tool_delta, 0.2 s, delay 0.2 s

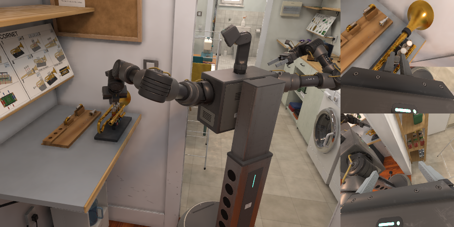R 666 398 1617, -86 49 -11, -2 18 98, 110. L -262 525 1216, -22 76 61, 94 1 33, 16. Base. Camera 699, 2 43 90, 100 -5 0

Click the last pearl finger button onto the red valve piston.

R500500500 L502500496481500521484 B500500500
